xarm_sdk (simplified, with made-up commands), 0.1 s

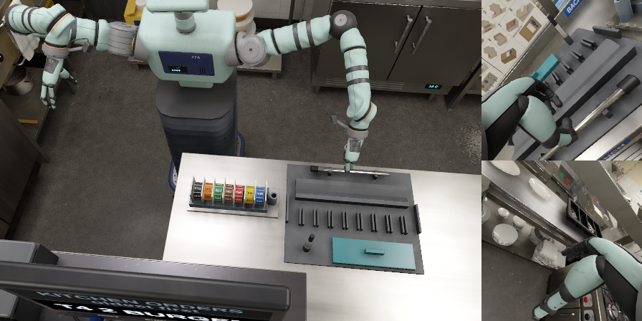R 396 -299 363, 0 0 -100, 92 -39 0, 81, tips 13 -10 103, 18 89 104, 3 90 105. L 407 572 81, 0 -1 -100, -100 1 0, 12, tips 14 -22 90, 14 -57 91, 5 -36 62. Base. Camera 1088 260 1249, -50 -3 -87, -7 100 0
right.set_servo_cartesian([396.3, -298.8, 363.1, -179.9, 0.1, 67.4])
right.set_gripper_position(850)
right.move_thumb(12.6, -10.4, 103.3)
right.move_index(17.8, 89.0, 104.3)
right.move_middle(3.4, 89.6, 105.3)
left.set_servo_cartesian([407.4, 571.6, 81.0, 179.9, -0.7, -90.6])
left.set_gripper_position(125)
left.move_thumb(14.0, -21.9, 90.4)
left.move_index(14.3, -56.5, 91.3)
left.move_middle(5.4, -36.3, 62.4)
base.move(0.0, 0.0, 0.0)

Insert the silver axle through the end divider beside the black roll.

right.set_servo_cartesian([396.5, -298.7, 363.1, -179.9, 0.1, 67.3])
left.set_servo_cartesian([404.8, 580.9, 62.9, 179.9, -0.3, -90.6])
left.set_gripper_position(128)
left.move_thumb(14.1, -21.7, 90.5)
left.move_index(13.8, -56.6, 91.3)
left.move_middle(5.4, -36.3, 62.5)
